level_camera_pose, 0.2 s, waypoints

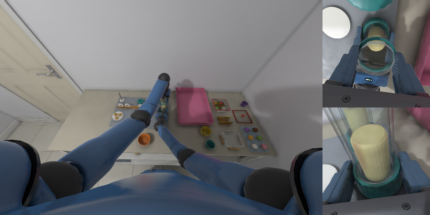R 18 802 553, 16 35 92, 99 -1 -17, 68. L 19 679 555, 0 100 0, 98 0 -17, 52. Base. Camera 834, 0 81 58, 100 0 0
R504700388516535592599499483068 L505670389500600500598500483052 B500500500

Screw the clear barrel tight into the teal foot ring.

R504700388516534593599500483058 L505670389500600500598500482068
